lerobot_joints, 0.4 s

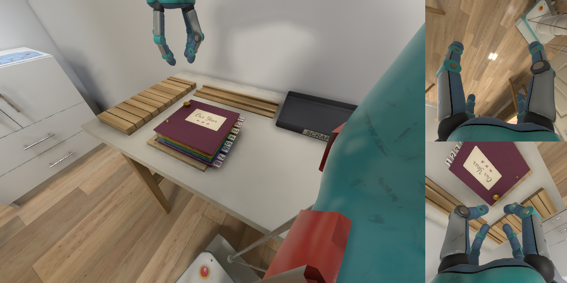R joints 58 57 -48 111 81 -101 44, 429 -253 157, 1 0 -100, 96 29 1, 39, tips 0 -26 123, 26 0 124, 0 26 123, -27 0 123. L joints 80 105 -58 110 -67 103 -62, 343 467 347, 0 1 -100, 0 -100 -1, 126, tips 0 73 123, 73 0 123, 0 -73 123, -73 0 123. Torso joints 476. Base. Head -45 46. Camera 133 -57 249, 49 -49 -72, -71 -71 0
{"right_j1.pos": 58.1, "right_j2.pos": 56.7, "right_j3.pos": -47.6, "right_j4.pos": 111.4, "right_j5.pos": 80.8, "right_j6.pos": -101.2, "right_j7.pos": 44.4, "right_grip.pos": 31, "right_thumb_x.pos": 0.0, "right_thumb_y.pos": -26.3, "right_thumb_z.pos": 122.8, "right_index_x.pos": 26.3, "right_index_y.pos": 0.0, "right_index_z.pos": 123.5, "right_middle_x.pos": 0.0, "right_middle_y.pos": 26.5, "right_middle_z.pos": 123.0, "right_ring_x.pos": -26.7, "right_ring_y.pos": 0.0, "right_ring_z.pos": 123.2, "left_j1.pos": 80.0, "left_j2.pos": 104.9, "left_j3.pos": -58.1, "left_j4.pos": 109.8, "left_j5.pos": -67.2, "left_j6.pos": 102.7, "left_j7.pos": -62.0, "left_grip.pos": 100, "left_thumb_x.pos": 0.0, "left_thumb_y.pos": 72.7, "left_thumb_z.pos": 123.1, "left_index_x.pos": 72.8, "left_index_y.pos": 0.0, "left_index_z.pos": 123.1, "left_middle_x.pos": 0.0, "left_middle_y.pos": -72.8, "left_middle_z.pos": 123.1, "left_ring_x.pos": -72.8, "left_ring_y.pos": 0.0, "left_ring_z.pos": 123.1, "t1.pos": 476.5, "forward.pos": 0.0, "left.pos": 0.0, "turn_left.pos": 0.0, "pan.pos": -45.0, "tilt.pos": 45.9}

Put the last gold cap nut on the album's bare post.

{"right_j1.pos": 58.0, "right_j2.pos": 56.7, "right_j3.pos": -47.6, "right_j4.pos": 111.5, "right_j5.pos": 80.8, "right_j6.pos": -101.2, "right_j7.pos": 44.7, "right_grip.pos": 32, "right_thumb_x.pos": 0.0, "right_thumb_y.pos": -26.4, "right_thumb_z.pos": 122.8, "right_index_x.pos": 26.4, "right_index_y.pos": 0.0, "right_index_z.pos": 123.5, "right_middle_x.pos": 0.0, "right_middle_y.pos": 27.0, "right_middle_z.pos": 122.9, "right_ring_x.pos": -26.0, "right_ring_y.pos": 0.0, "right_ring_z.pos": 123.1, "left_j1.pos": 80.0, "left_j2.pos": 105.1, "left_j3.pos": -58.1, "left_j4.pos": 109.9, "left_j5.pos": -67.2, "left_j6.pos": 102.7, "left_j7.pos": -62.0, "left_grip.pos": 100, "left_thumb_x.pos": 0.0, "left_thumb_y.pos": 72.7, "left_thumb_z.pos": 123.1, "left_index_x.pos": 72.8, "left_index_y.pos": 0.0, "left_index_z.pos": 123.1, "left_middle_x.pos": 0.0, "left_middle_y.pos": -72.8, "left_middle_z.pos": 123.1, "left_ring_x.pos": -72.8, "left_ring_y.pos": 0.0, "left_ring_z.pos": 123.1, "t1.pos": 476.5, "forward.pos": 0.1, "left.pos": 1.0, "turn_left.pos": -1.0, "pan.pos": -44.9, "tilt.pos": 45.9}
